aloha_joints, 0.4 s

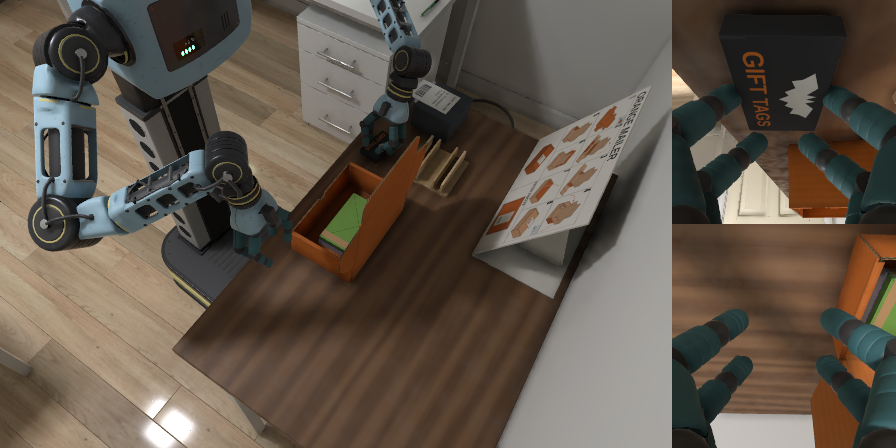R joints 32 45 -35 123 49 -104 -48, 449 -201 968, 26 2 -97, -12 99 -1, 45, tips 19 -30 131, 19 31 131, -19 31 131, -19 -31 131. L joints 29 65 -53 103 90 -63 -160, 401 235 834, -3 -46 -89, 100 -7 0, 50, tips 18 32 131, 19 -34 131, -19 -19 129, -19 18 129. Torso joints 743. Base. Camera 828 -501 1776, -32 43 -84, 79 62 1
[0.503, 1.143, -0.933, 1.804, 1.568, -1.098, -2.799, 0.45, 0.018, 0.032, 0.131, 0.019, -0.034, 0.131, -0.019, -0.019, 0.129, -0.019, 0.018, 0.129, 0.559, 0.779, -0.606, 2.153, 0.856, -1.810, -0.833, 0.40, 0.019, -0.030, 0.131, 0.019, 0.031, 0.131, -0.019, 0.031, 0.131, -0.019, -0.031, 0.131, 0.743, 0.000, 0.000, 0.000]

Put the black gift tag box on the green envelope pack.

[0.524, 1.288, -0.849, 1.864, 1.703, -1.147, -2.777, 0.30, 0.018, 0.016, 0.128, 0.019, -0.010, 0.126, -0.019, -0.009, 0.125, -0.019, 0.008, 0.125, 0.683, 0.750, -0.630, 2.027, 0.975, -1.761, -1.201, 0.28, 0.019, -0.024, 0.131, 0.019, 0.021, 0.130, -0.019, 0.022, 0.130, -0.019, -0.021, 0.130, 0.743, 0.000, 0.000, 0.000]
